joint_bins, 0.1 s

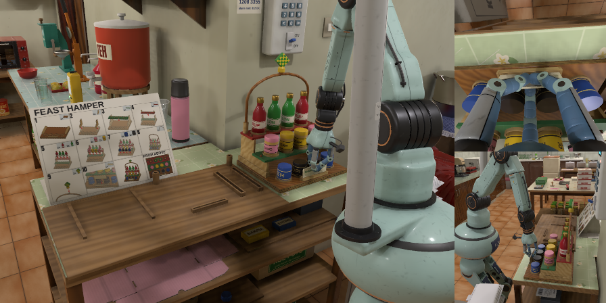R joints 22 28 130 20 11 -96, 337 -143 58, 7 -1 -100, 58 82 3, 0, tips 0 -7 146, 6 2 145, -9 5 148. Torso joints 282. Base. Camera -483 810 634, 75 -53 -40, -56 -82 3

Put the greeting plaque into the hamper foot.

129 130 127 133 128 123 2 128 128 128 128 128 128 128 128 128 128 128 128 128
